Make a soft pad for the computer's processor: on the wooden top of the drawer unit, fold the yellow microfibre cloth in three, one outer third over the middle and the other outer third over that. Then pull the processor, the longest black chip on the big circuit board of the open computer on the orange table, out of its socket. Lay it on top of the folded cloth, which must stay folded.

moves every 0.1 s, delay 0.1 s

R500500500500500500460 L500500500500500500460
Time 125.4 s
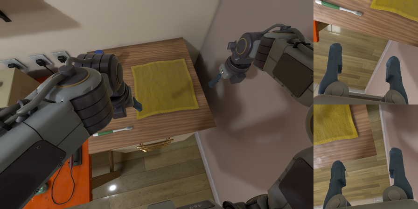C568 R562614320500600500598500521072e558534260 L476595285500600500598500521072e453528225

R500501499500501500500 L501501499500499500500
R500502498500502500500 L502503499500497500500
R501504496500505500500 L504507497500493500500
R501507494500509500500 L506512495500488500500
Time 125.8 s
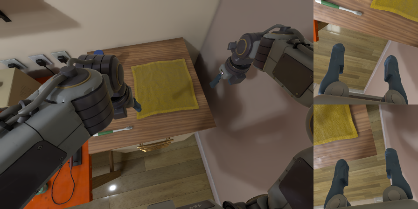C568 R562614320500600500598500519051e558534259 L477596285500600500597500524057e453528225

R502510492500513500500 L508516493500484500500
R502513489500516500500 L510520491500480500500
R502515488500517500500 L511522490500477500500
R502515487500518500500 L512524490500476500500
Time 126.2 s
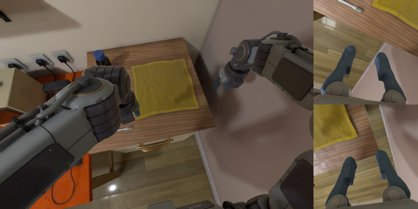C568 R563618316500600500600500503032e558534259 L480602282500600500590500543032e451529227

R502515487500518500500 L512524490500476500500
R502515488500518500500 L513524490500476500500
R502515488500518500500 L513524490500476500500
R502515487500518500500 L513524489500476500500
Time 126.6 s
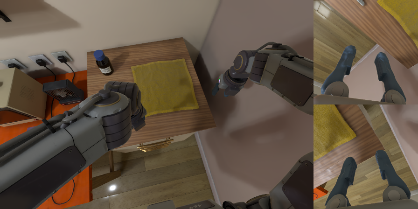C568 R564623312500600500598500482032e560533258 L484610279500600500575501566032e450531231

R502515487500519500500 L513524489500476499500
R502515487500518500500 L512524489500476499500
R502516487500519500500 L512524490501476500500
R502515487500518500500 L512524490501476500500
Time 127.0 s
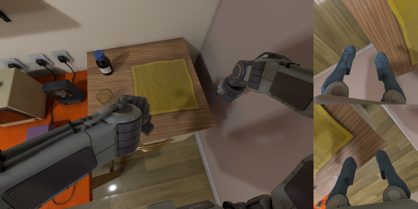C568 R564627309500600500594500465032e561533258 L487617276500600500557500582032e450533235

R502515487500518500500 L513524490500476500500
R502515487500518500500 L512524490500476499500
R502515487500518500500 L513524490500476499500
R502515487500519500500 L512524489500476500500
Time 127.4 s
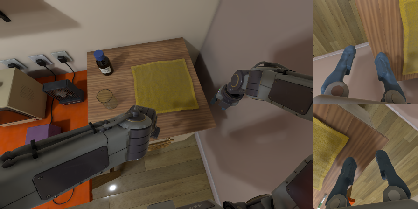C568 R565632305500600500584500446032e563534259 L491625273500600500533500594032e451537239

R502515488500518500500 L513524489500476500500
R502516488500518500500 L513524490500475500500
R502515488500518500500 L512524490500475500500
R502515487500519500500 L512524489500476500500
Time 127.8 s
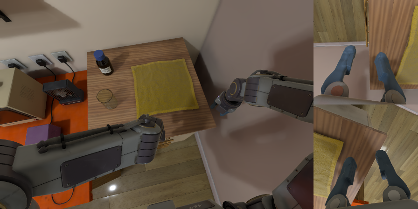C568 R566638301500600500571500430032e564535260 L496633269500600500506500600032e453541244

R502515487500519500500 L512524489500476500500
R502516487500519500500 L513524489500476500500
R502515488500517500500 L512522490500477499500
R502513489500515500500 L511520491501479499500
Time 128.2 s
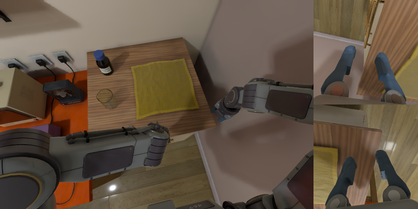C568 R566643296500600500553500415032e567536261 L500641266500600500475500597032e457548250

R501510491500512501500 L509516493501483500500
R501507493500509500500 L506512495500488500500
R501505496500506500500 L504507497500493500500
hold
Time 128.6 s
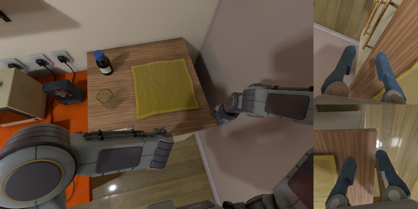C568 R567646294500600500543500410032e568537262 L502646264500600500461500592032e459551251

hold
L500501500
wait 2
B501501499
B506505495
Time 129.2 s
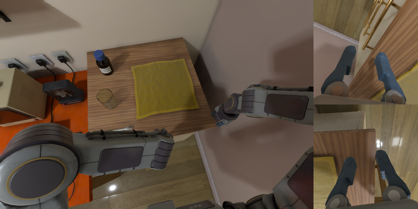C568 R567646293500600500541500409032e568537263 L503646263500600500459500591032e460552252

B516514487
B527523478
B537530470
B544535464
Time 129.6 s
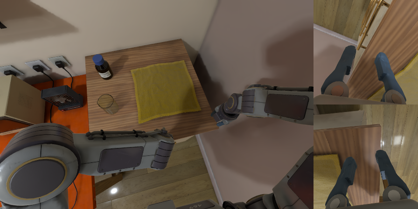C568 R567646293500600500541500409032e568537263 L503646263500600500459500591032e460552252

B548539461
B549539461
B546537462
B541533466
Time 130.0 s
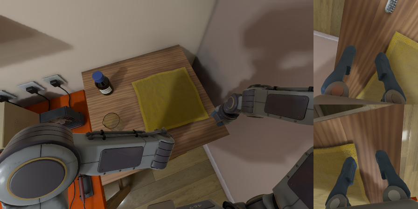C568 R567646293500600500541500409032e570537261 L502646263500600500459500591032e462552249

B534528472
B525521479
B514512488
hold
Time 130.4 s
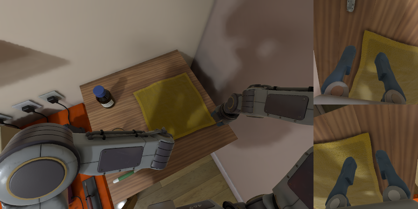C568 R567646293500600500541500409032e569537262 L502646264500600500459500591032e460552252

hold
hold
hold
hold
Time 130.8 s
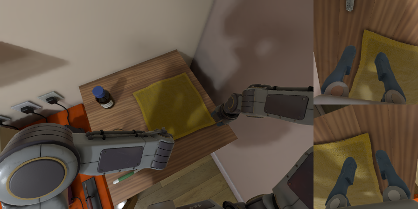C568 R567646293500600500541500409032e568537263 L503646263500600500459500591032e460552252

hold
R501505500 L500505500
R501511499 L501511500
R501522498 L501522499
R502529497 L502529499
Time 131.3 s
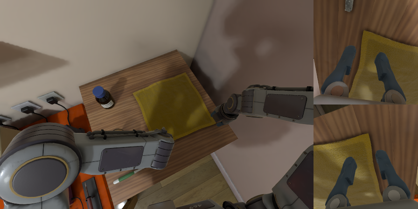C568 R567648293500600500541500409032e569538264 L503648264500600500459500591032e460553252

R502532498 L502532499
R502529498 L502529499
R501524499 L501524499
R500518499 L500518499e501517507
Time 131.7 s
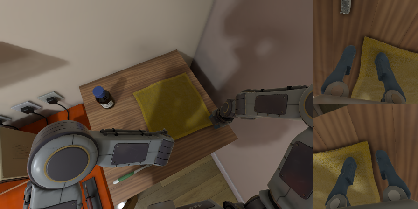C568 R568658292500600500541500409032e569546271 L503658263500600500459500591032e464560256

R500512499 L500512499e497516507
R500508500 L500508500
hold
hold
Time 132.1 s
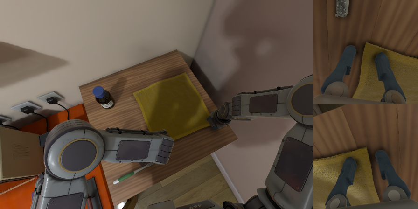C568 R568662292500600500541500409032e569548273 L503662263500600500459500591032e463564257

hold
hold
R500502500499500500468 L500502500499500500468
L500501500
R500501500
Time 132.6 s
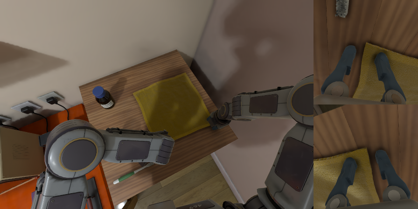C568 R568662292500600500541501409030e569548273 L503662263499600501459499591031e463564257

hold
hold
hold
hold
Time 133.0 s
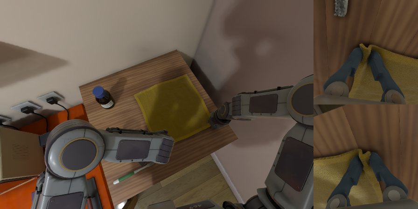C568 R568662292500600500541500409004e569549273 L503662263500600500459500591004e463564258

hold
hold
hold
hold
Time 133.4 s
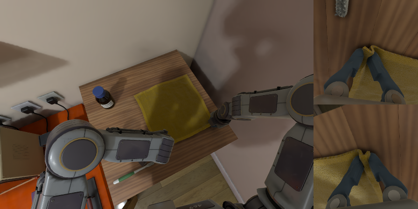C568 R568662292500600500541500409003e569549273 L503662263500600500459500591003e463564257

R500496501499500499500 L499496501499500499500
R499490503498500499500 L498490503498500499500
R496481508496500498500 L496481508496500498500
R494475514495500498500 L494475514495500498500
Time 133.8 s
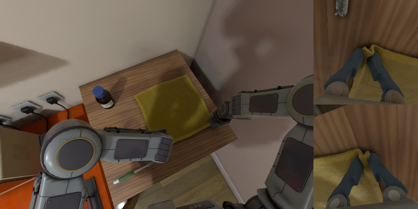C568 R568660293501600499541498409003e569548272 L503660264501600499459501591003e462564257

R491473521494500497500 L491473521494500497500
R489474526494500497500 L488475526494500497500
R486479530494500497500 L486479530494499497500
R485483533494500498500 L485483533494500498500
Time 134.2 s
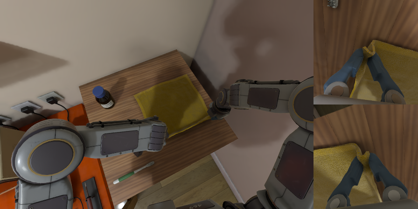C568 R565652299504600492541492409003e565544270 L500652270504600492459508591003e457559256

R484488535494500498500 L485488535495500498500
R484491536495500498500 L484491537495500498500
R483496537495500498500 L483496537495500498500
R483501537495500497500 L483500537495500497500
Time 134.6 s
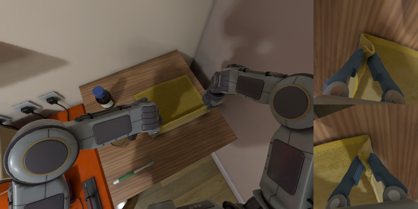C568 R559648312506599485541484410003e559549274 L494648283506599485459516590003e454559257

R484507536495500497500 L484506536494500497500
R485512534494500497500 L485512535494500497500
R487519530494500497500 L486519530494500497500
R489523526494500497500 L489523526494500497500
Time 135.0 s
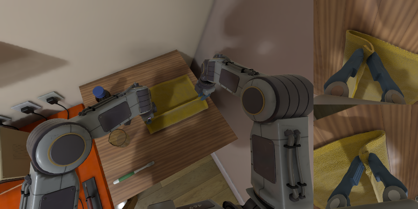C568 R554651324510597478540476411003e554562280 L489651295510597478460524588003e457567259

R492523518495500498500 L492523518495500498500
R495520511496500498500 L495519511496500498500
R498513505 L498512505
hold
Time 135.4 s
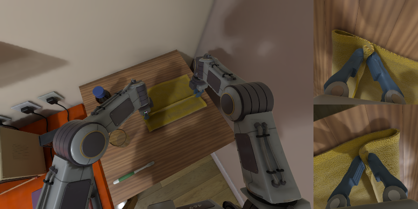C568 R551657328512596473539471413003e551573284 L487656299512596474461529587003e460574261

hold
hold
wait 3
R500500500500500500529 L500501499500500500529
hold
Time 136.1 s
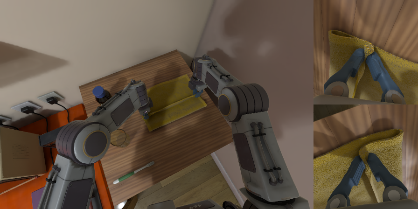C568 R551658329512596473539471413003e551575284 L487657300512596473461529587003e461576261

hold
L500500500
hold
hold
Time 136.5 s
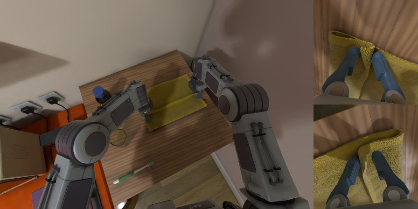C568 R551658329512596473539471413025e551575284 L487658299512596473461529587026e460576261

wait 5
R500500501 L500500501
R499499503501500501500 L499499503501500501500
R497498506503500502500 L497498507503500502500
R495497511506500503500 L495497511506500503500
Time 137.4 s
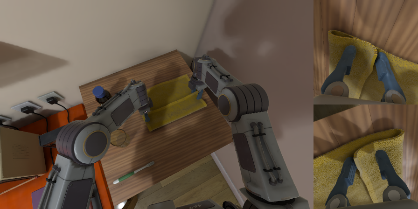C568 R551658329512596473539471413032e551575284 L487658300512596474461529587032e461576261

R493496516509500504500 L493495516510500504500
R491492520512500505500 L491492520512500505500
R490486521513500505500 L490486522513500506500
R487480521513501505500 L487481522512501506500
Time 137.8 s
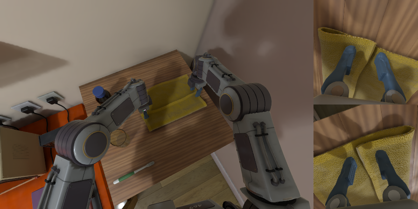C568 R549656333508598482540480411032e552574284 L485656304508598482460520589032e461574261

R483477518511501505500 L482477522511501505500
R479477514510503504500 L476477520510502504500
R476481510508503504500 L472481518508503503500
R476486505505504503500 L473486514505504502500
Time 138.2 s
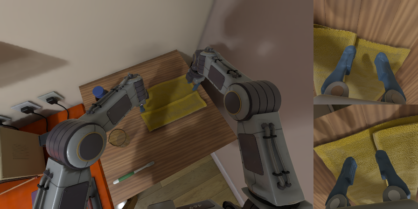C568 R543649340502600496539495408032e552568282 L478649312502600496460504592032e459568259

R480492503503503502500 L477492510503504501500
R486496501 L484496507502503501500
R493499500
R497500500500501500500
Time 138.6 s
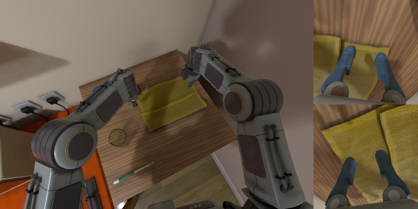C568 R537646341500600499537500407032e550567282 L471646315500600500464501593032e457567259

hold
hold
hold
B501499501
B508494504
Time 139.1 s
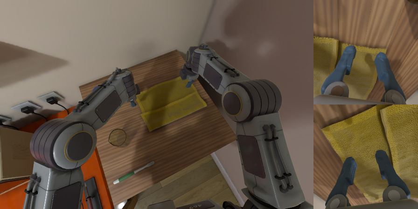C568 R537646341500600500536500407032e550567282 L471646315500600500464500593032e457567259

L500500500 B520486510
B532478515
R501498503 B537474517
B534476516
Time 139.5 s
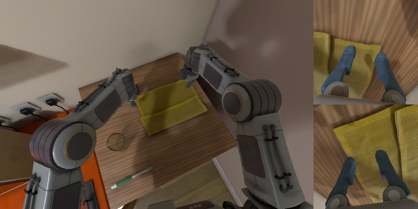C568 R537646341500600499536500407032e550567282 L470646315500600500464500593032e457567259

B523484511
hold
hold
hold
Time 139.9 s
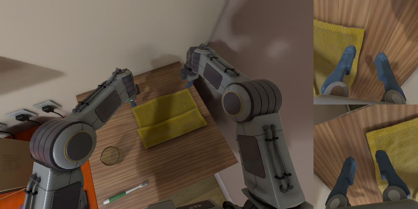C568 R537646341500600500536500407032e550567281 L471646316500600500464500593032e456567259

hold
hold
hold
R501505498 L501505498
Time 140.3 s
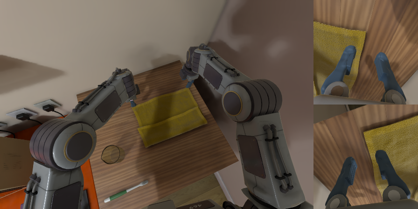C568 R537646341500600499536500407032e550567282 L471646315500600500464500593032e457567259

R502510497 L503510497
R504520495 L506520494
R506528493 L508528492
R507531492 L508531492
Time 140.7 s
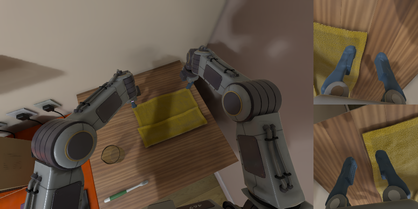C568 R537649340500600500536500407032e550568282 L471649315500600500464500593032e456568260

R506530493 L507530493
R504525495 L505524495
R502519498 L502519497
R501513499 L501513499
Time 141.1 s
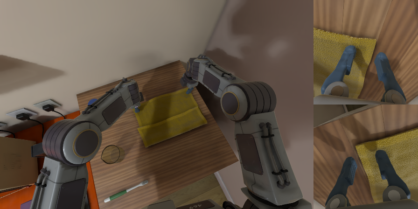C568 R539659338500600499536499407032e551573283 L474659312500600500464500593032e457574261

R500508500 L500508500
R500505500 L500505500
hold
hold
